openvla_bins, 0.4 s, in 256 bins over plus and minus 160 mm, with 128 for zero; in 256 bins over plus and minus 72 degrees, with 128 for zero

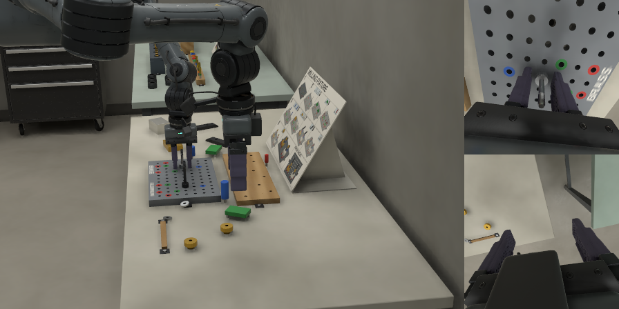R 9 36 1275, 2 93 35, 4 35 -93, 94. L -153 28 2074, 2 94 35, -99 6 -10, 32. Base. Camera 793, -2 -93 -35

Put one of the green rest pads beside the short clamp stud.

128 128 128 128 128 128 255 128 105 120 128 128 128 191 128 128 128
